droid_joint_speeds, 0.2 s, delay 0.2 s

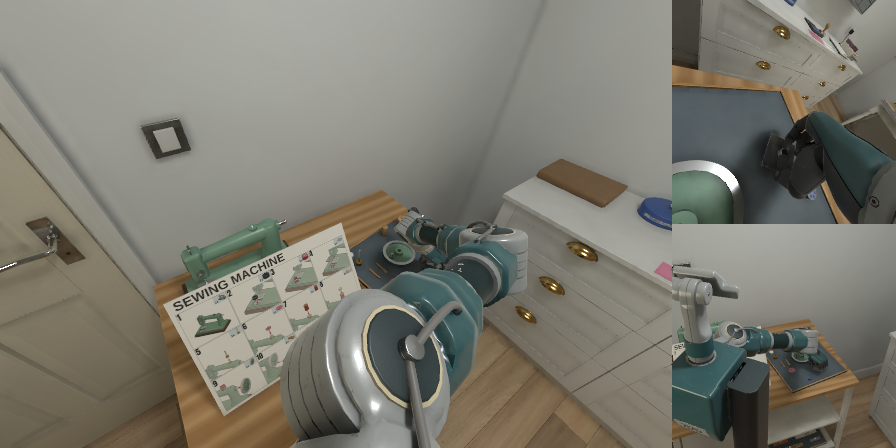R joints 119 134 -140 58 50 -75 127, -149 -694 26, -1 0 -100, -100 -6 1, 1, tips 17 34 106, 18 57 108, 7 44 65, -10 41 57, -21 40 52. Torso joints 785. Base. Head -80 43. Camera 62 -89 753, 13 -72 -68, -99 -17 0

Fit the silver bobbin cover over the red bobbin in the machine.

[-0.29, -0.16, 0.40, 0.45, 0.11, -0.43, 0.10, 1.00, 0.000, 0.000, 0.000, 0.000, 0.000, 0.000, 0.000, 0.000, 0.000, 0.000, 0.000, 0.000, 0.000, 0.000, 0.000, 0.000, 0.000, 0.000, 0.00, 0.00, 0.00]
